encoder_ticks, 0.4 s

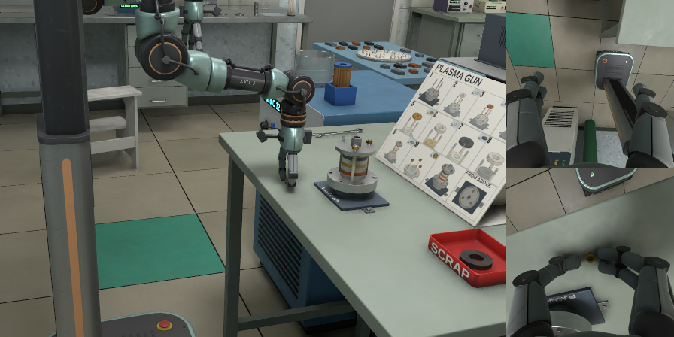R joints -3 -4 83 -4 -80 -74, 386 -211 4, 0 0 -100, 26 96 0, 21, tips 0 -20 129, 12 18 131, -12 18 131. L joints -23 31 138 30 -110 114, 276 291 225, 0 0 -100, 0 -100 0, 126, tips 0 75 145, 12 -74 147, -12 -74 147. Torso joints 945. Base. Camera -148 -1393 554, 32 87 -37, 94 -33 4
2008,2004,2996,2003,1139,1203,21,0,-20,129,12,18,131,-12,18,131,1786,2396,3623,2388,800,3342,126,0,75,145,12,-74,147,-12,-74,147,945,0,0,2048

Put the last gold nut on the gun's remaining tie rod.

2009,2004,2994,2003,1140,1203,10,0,-14,129,12,12,131,-12,13,131,1786,2395,3623,2388,800,3342,126,0,75,145,12,-74,147,-12,-74,147,945,0,0,2048
